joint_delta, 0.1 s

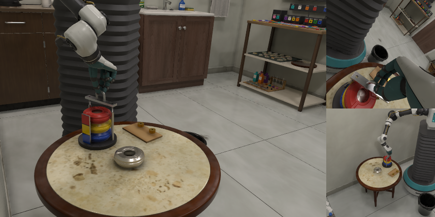R joints -32 69 82 119 -59 -109, 189 -491 700, -1 1 -100, 27 96 1, 4, tips 16 37 125, 24 56 126, 7 55 125, -10 42 57, -22 41 52. Torso joints 346. Base. Camera 582 -1371 1030, -17 91 -38, 98 21 6

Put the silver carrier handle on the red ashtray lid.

R522476486472479499496t501508498i499496499m500495498r500500500l500500500 B500500500
